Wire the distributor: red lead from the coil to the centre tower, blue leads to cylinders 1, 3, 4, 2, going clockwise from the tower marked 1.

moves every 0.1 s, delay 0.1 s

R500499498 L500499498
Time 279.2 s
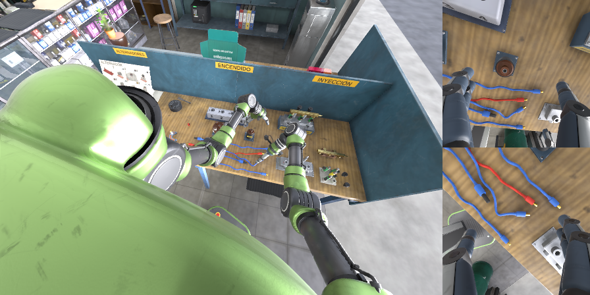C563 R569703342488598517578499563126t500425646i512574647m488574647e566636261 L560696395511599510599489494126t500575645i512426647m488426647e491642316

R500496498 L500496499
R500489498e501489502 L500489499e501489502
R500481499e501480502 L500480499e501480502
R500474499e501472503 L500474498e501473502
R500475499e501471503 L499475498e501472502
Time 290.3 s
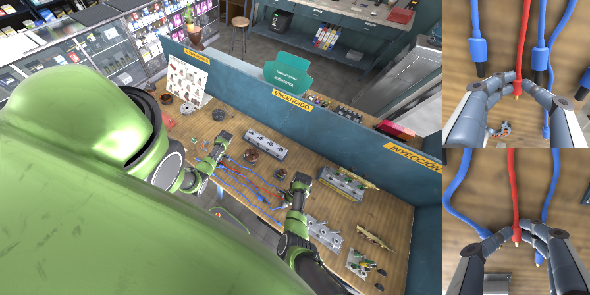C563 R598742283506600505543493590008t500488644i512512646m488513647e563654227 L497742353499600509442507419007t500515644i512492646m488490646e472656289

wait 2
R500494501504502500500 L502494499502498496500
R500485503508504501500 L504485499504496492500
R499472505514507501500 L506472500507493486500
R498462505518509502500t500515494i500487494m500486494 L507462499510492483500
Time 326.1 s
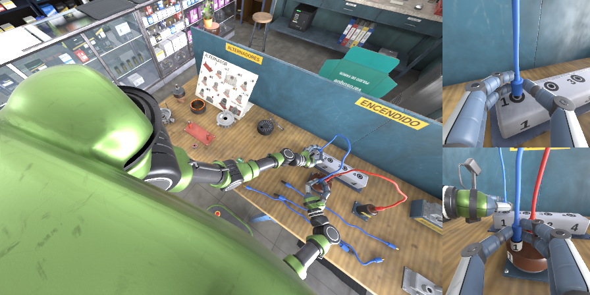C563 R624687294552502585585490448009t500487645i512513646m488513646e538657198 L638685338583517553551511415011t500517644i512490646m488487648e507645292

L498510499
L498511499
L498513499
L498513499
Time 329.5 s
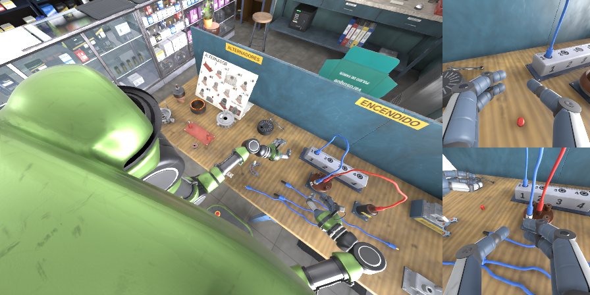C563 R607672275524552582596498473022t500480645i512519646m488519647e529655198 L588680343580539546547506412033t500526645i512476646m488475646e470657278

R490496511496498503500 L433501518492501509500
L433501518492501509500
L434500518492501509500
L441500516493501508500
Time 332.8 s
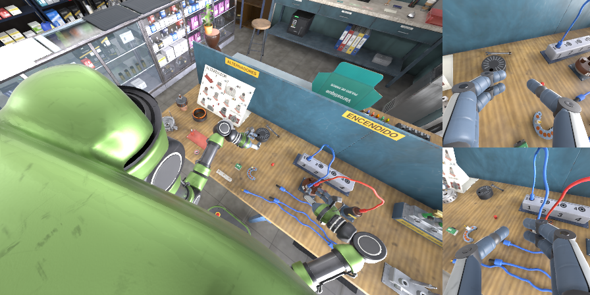C563 R604670279520557580597500476023t500480645i512519646m488519647e533656197 L551680354573558536544500410033t500526645i512476646m488475646e464658273

hold
R499495499
L499498499
hold
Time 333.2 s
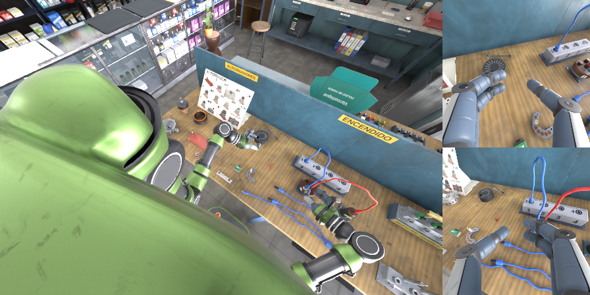C563 R604672279520557580597500476023t500480645i512519646m488519647e533656197 L551682354573558536544500410033t500526645i512476646m488475646e464658273

hold
hold
R503504492497501496500t500495500i500505500m500506500 L498503491501502503500t500505500i500494500m500495500
R507510485494502492500t500487500i500513500m500513500 L496507483501504506500
R513518475490502487500m500513500 L494513471502507510500t500505500
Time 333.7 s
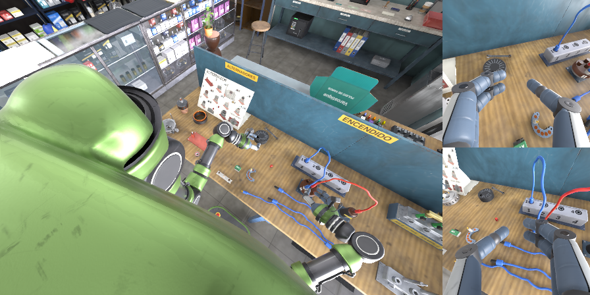C563 R604672279520558579597499476024t500479645i512520646m488519647e533656196 L551682353573558536544500410034t500526645i512475646m488475646e464658273

R517524468486503484500 L492517463502509513500
R519528463483502482500 L491521458503511515500
R521529462481501482500 L490522456503512516500
R521530461480499482500 L490523455503513516500
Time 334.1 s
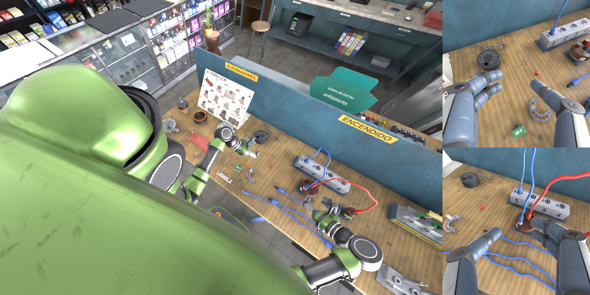C563 R609679270532564571595481475048t500467645i512532646m488532647e529655196 L549687343568566531536507407044t500531645i512470646m488470647e461657268

R522530461479498484500 L490523455502513517500
R522530460479497485500 L490523454502513517500
R522530461478496486500 L491523455503512518500
R522530461477495488500 L491523455503512517500
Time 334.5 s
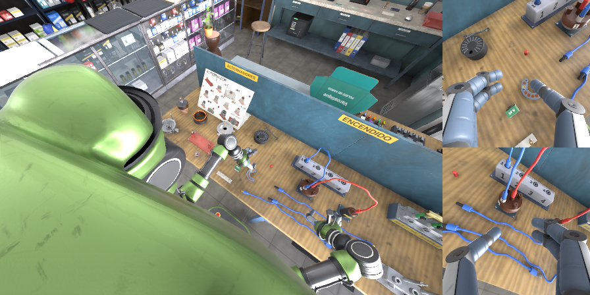C563 R617689257543571556590459483049t500467645i512532646m488532647e527654197 L546695329559577525520516403044t500531645i512470646m488470647e457657264

R522530461477494489500 L491523455503513517500
R522530461476492491500 L490523455502513517500
R522530461476491492500 L491522456502513517500
R522530462476491494500 L491523457502512517500
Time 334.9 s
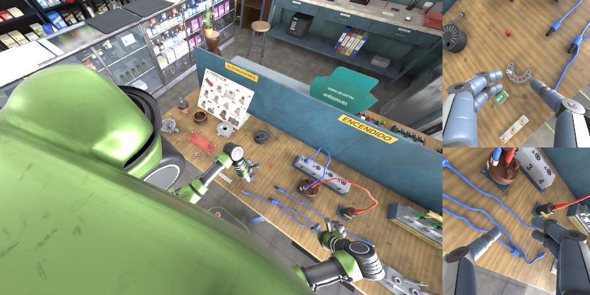C563 R624699245549577541584446501049t500467645i512532646m488532647e529655198 L542703315546586521503522402044t500531645i512470646m488470647e452656263

R522529464476490496500 L492523459503512517500
R520529467476489498500 L493524463503512516500
R517528471477488499500 L494523468503511515500
R513527477478486501500 L495523474502510514500
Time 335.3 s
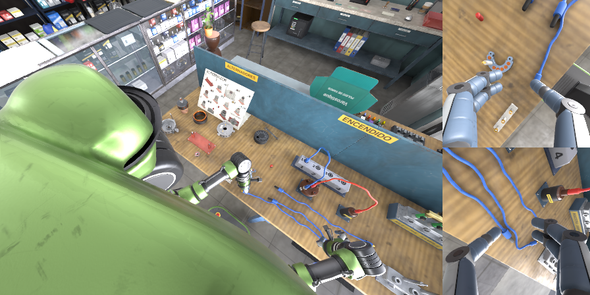C563 R631709233549584525580446525049t500467645i512532646m488532647e535656200 L539710302532593519486524404044t500531645i512470646m488470647e449656265

R510526483478485502500 L496523480502510513500
R507525488479484504500 L497523486501509512500
R505525493480484504500 L499522491501508511500
R503521496483485505500 L499520494501507510500
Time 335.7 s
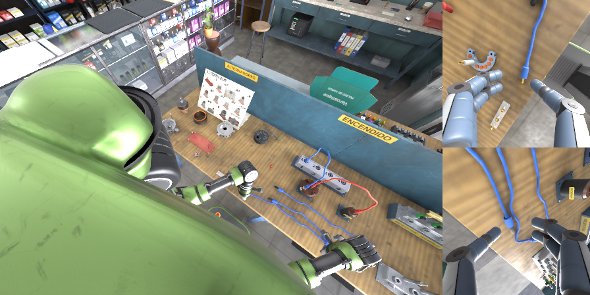C563 R634718226544589512575456549049t500467645i512532646m488532647e541657201 L537718295520596519472524407044t500531645i512470646m488470647e451657268

R501517498487487504500 L499516496501506508500
R500510499492491503500 L499510498501504505500
hold
hold
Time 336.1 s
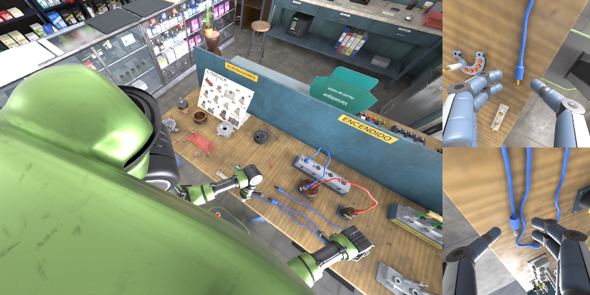C563 R635724224538592504568469566049t500467645i512532646m488532647e546657203 L537724293512597519463522410044t500531645i512470646m488470647e455657270

hold
hold
hold
R505508500498501504500t500505500i500495500m500495500 L502510500496500503500t500495500i500508500m500505500
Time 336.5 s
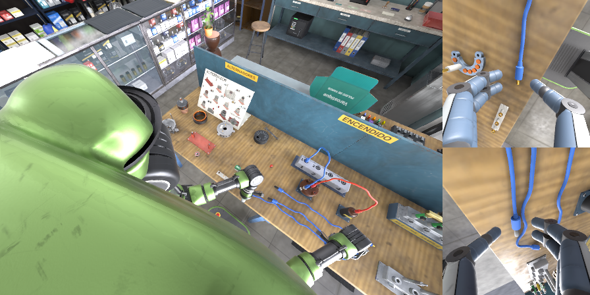C563 R635724225537593503567470568049t500467645i512532646m488532647e546657203 L537724293511597519462522410044t500531645i512470646m488470647e456657271

R510516500496502509500 L504520500492500505500i500510500
R513521501495502511500m500495500 L505526501489500506500i500505500
R511521501496502511500t500504500i500495500m500495500 L505526502490499505500t500495500i500505500m500505500
R508516500497502508500t500504500i500495500m500495500 L503520502493499504500t500495500m500505500
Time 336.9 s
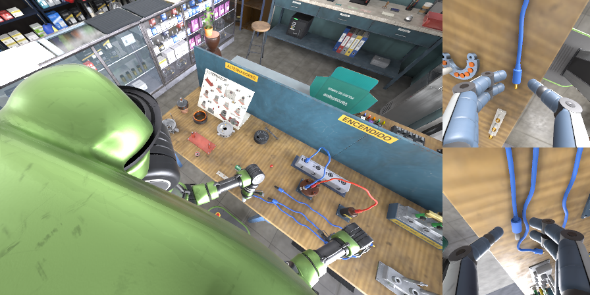C563 R638728225531595500570477568040t500471645i512528646m488528647e554658206 L538729293507599513462515409034t500527645i512477646m488474646e461658272

R504511499t500504500i500495500m500495500 L500514500495500503500t500499500i500501500m500501500
Rt500504500i500495500m500495500 L499507499t500495499i500505499m500504499
R498502499500500501500t500504500i500495500m500495500 L498503499t500500501i500501500m500501500
R495499497t500504500i500495500m500495500 Lt500496499i500503499m500504499
